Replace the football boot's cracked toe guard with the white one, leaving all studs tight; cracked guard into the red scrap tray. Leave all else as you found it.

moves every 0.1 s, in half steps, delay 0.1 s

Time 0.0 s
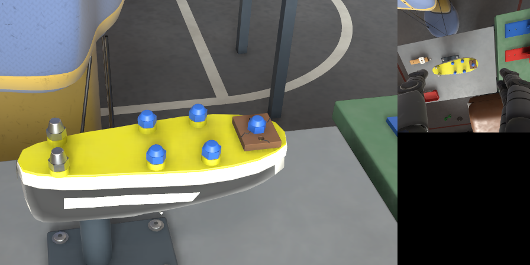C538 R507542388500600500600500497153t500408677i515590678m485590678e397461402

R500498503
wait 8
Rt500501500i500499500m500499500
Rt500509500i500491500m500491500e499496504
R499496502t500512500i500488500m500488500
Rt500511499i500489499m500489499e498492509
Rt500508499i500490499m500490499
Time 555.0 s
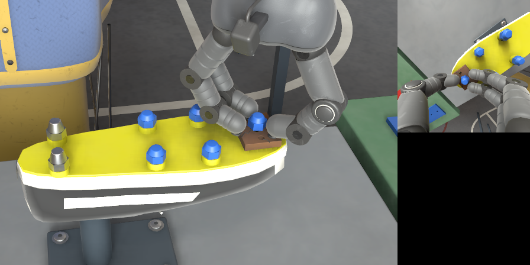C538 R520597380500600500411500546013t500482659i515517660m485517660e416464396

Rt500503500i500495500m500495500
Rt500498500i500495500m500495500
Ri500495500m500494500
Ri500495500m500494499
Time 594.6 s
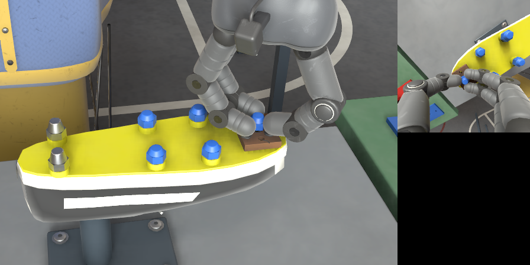C538 R521597381500600500410500543004t500485658i515510660m485512660e417463397

Rt500493500i500510500m500508500
Rm500506500
Rt500498500m500503500
Ri500501500m500501500
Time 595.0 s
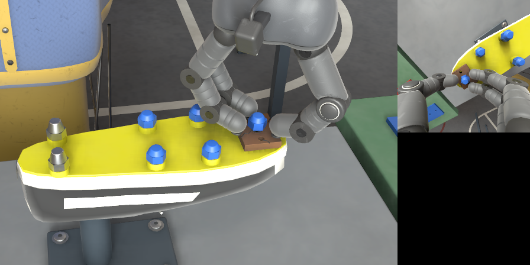C538 R521597381500600500410500543021t500478658i515521660m485521660e417463397

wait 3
R499498502500502500500
R500498500500504500500t500505500i500496500m500496500
R502498501500504500500i500495500m500495500
R500498503t500505500i500495500m500495500
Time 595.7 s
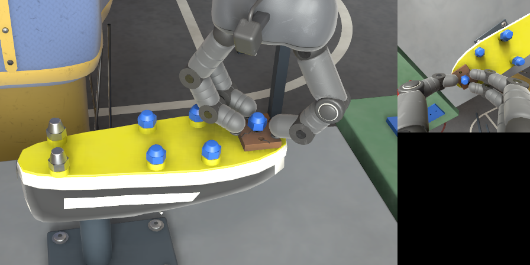C538 R521597380500600500410500544019t500479658i515520660m485520660e417464396

Rt500503500i500495500m500495500
Rt500503500i500495500m500495500
Rt500503500i500495500m500495500
Rt500499500i500495500m500495500
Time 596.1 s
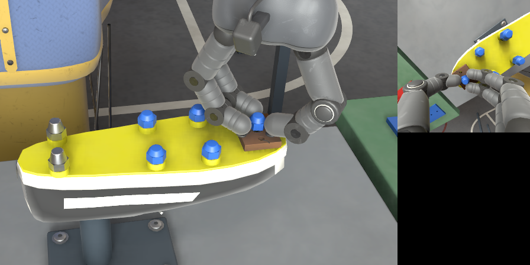C538 R521597381500600500411500545008t500484658i515514660m485514660e417464396

Ri500498500m500494500
Rt500499500m500497500
R502498501500498500500t500503499i500499499m500499498
R502498501500496500500t500505498i500497498m500498497
Rt500504498m500498498
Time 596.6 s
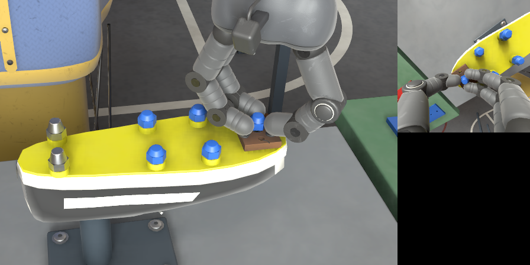C538 R521597381500600500410500544005t500484658i515511660m485512661e417464396

Rt500500499i500499500m500499500
Rt500497501i500501501m500500501
Rt500496501i500503501m500502501
Rt500495500i500504500m500503500
Rt500495500i500505500m500504500
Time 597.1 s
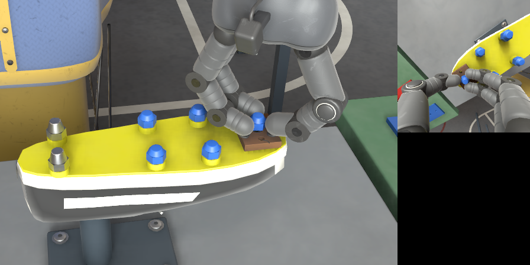C538 R521597381500600500410500544009t500482659i515512661m485513661e417464397

Rt500496500i500509499m500510499
Rt500498500i500507499
Ri500504499m500505499
Ri500501500m500500499
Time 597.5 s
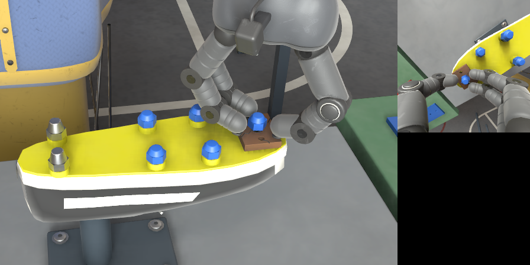C538 R521597381500600500410500544022t500477658i515521660m485521660e417464397

Rm500499500
Rt500501500m500499500
hold
R499498502500502500500t500504500i500496500m500496500
Rt500505500i500495500m500495500
R498498503500502500500i500495500m500495500
Rt500503500i500495500m500495500
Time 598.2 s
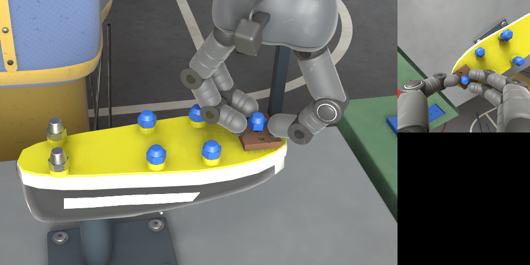C538 R521597380500600500410500545014t500482658i515517660m485518660e416464396

R500498503t500503500i500495500m500495500
Rt500498500i500495500m500495500
Rt500498500i500495500m500495500
Ri500495500m500495500
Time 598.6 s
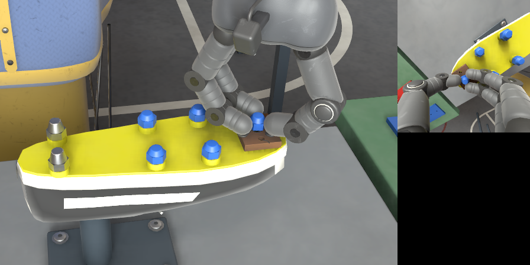C538 R521597381500600500411500545007t500483659i515512660m485513660e417464396

Rt500501500i500499500m500498500
R502498501498498499500t500503499i500499499m500499499
Rt500504498i500498498m500498498
R502498501500498500500t500504498
